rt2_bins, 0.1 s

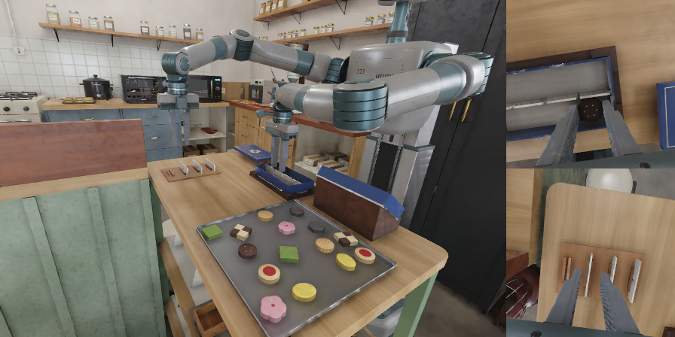R 755 -267 112, 0 0 -100, -100 -4 0, 30. L 449 -90 37, 0 0 -100, 4 -100 0, 37. Base. Camera 950 603 345, -47 -81 -35, -87 48 5

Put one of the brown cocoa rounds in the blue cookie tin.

0 128 128 128 128 128 128 195 128 128 128 128 128 128 173 128 128 128
